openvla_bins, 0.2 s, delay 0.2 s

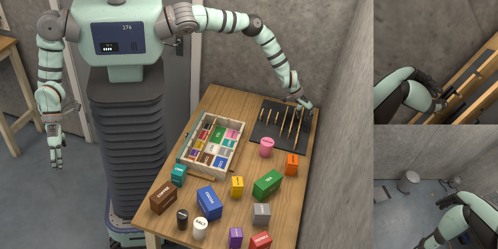R -414 102 1172, -1 74 68, 8 68 -73, 81, tips 13 -10 103, 18 89 104, 3 90 105. L 527 -32 1615, -1 74 67, -93 -25 27, 13, tips 13 -26 105, 18 -52 106, 4 -52 105. Base. Camera 1136, 1 -74 -68

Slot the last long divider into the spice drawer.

128 128 128 128 128 128 255 128 128 128 128 128 128 128 128 128 128 137 136 128 127 128 42 128 128 128 128 128 128 128 128 128 128 128 128
